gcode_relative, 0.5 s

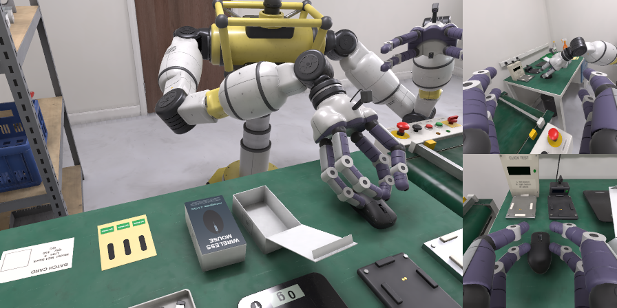R 1021 77 864, 81 27 -53, 32 -95 0, 47, tips 29 -37 235, 29 36 235, -29 36 234, -29 -37 235. L 616 381 1045, 81 -58 -7, -58 -78 -24, 202, tips 29 117 235, 29 -117 234, -29 -117 234, -29 117 234. Camera 1550 -309 1306, -84 9 -54, 9 100 3

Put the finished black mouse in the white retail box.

T1 G91 G1 X-2.7 Y-0.2 Z22.8 A0.0 B0.0 C0.0 S77.8
T1 M100 (thumb) 0.0 -4.8 0.0
T1 M100 (index) 0.0 4.4 0.0
T1 M100 (middle) 0.0 8.4 1.0
T1 M100 (ring) 0.0 -4.6 0.0
